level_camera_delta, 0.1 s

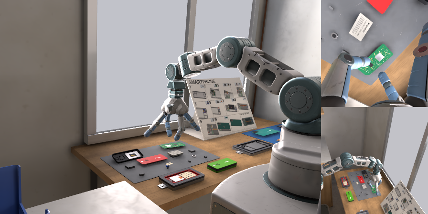R 73 350 1118, 0 100 0, -49 0 87, 34, tips 0 -26 157, 124 0 138, 0 26 157, -124 0 138. Camera 1162, 1 21 98, 100 -5 0

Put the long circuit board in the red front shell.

R500505500t500500500i500500500m500500500r500500500
